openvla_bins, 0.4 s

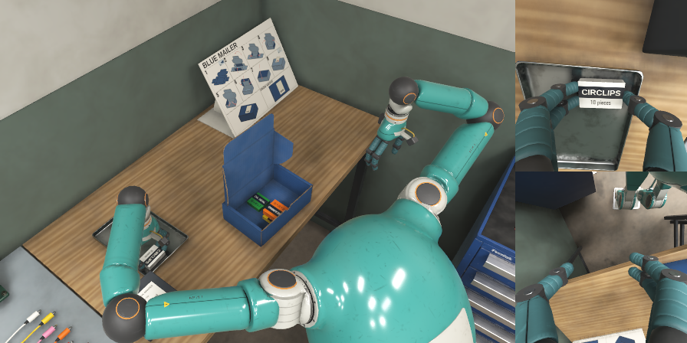R 372 -44 1262, 0 69 72, -80 43 -41, 81, tips 0 -50 146, 12 48 147, -12 48 147. L -300 235 1208, 1 70 71, -57 59 -57, 59, tips 0 38 145, 12 -38 146, -12 -38 146. Base. Camera 1053, 0 -70 -72

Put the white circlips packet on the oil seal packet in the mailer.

128 128 128 128 128 128 164 128 128 128 128 128 128 128 128 128 150 93 94 128 130 130 90 128 128 128 128 128 128 128 128 128 128 128 128
